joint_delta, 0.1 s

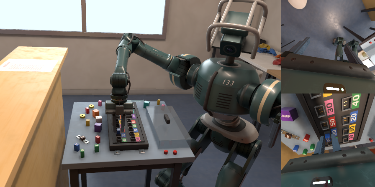R joints 124 42 -130 102 -66 59 169, 487 -190 58, 11 17 -98, -84 54 0, 22. L joints -11 126 26 91 126 -99 16, 391 408 262, 0 0 -100, 0 -100 0, 110. Torso joints 254. Base. Camera 1020 496 620, -62 -66 -41, -75 66 6

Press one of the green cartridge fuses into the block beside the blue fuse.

R507501505498507511493500 L501499499501499501500500 B500500500
